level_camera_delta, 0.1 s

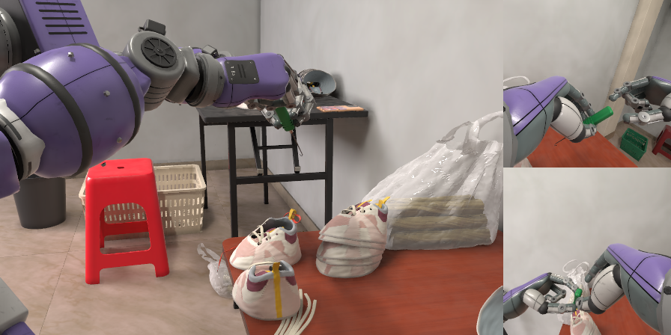R 34 104 705, 31 52 80, 93 -36 -12, 18, tips 15 24 124, 15 70 126, 6 43 75, -10 40 66. L 56 144 754, 7 51 -86, -93 35 13, 12, tips 15 -33 124, 24 -60 125, 6 -60 125, -10 -42 56. Camera 444, 0 29 96, 100 0 0

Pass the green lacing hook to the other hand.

R503504506502500501498t500501500i500498500m500500500r500500500 L500500500500500500488t501485495i498509497m500507497r500501500
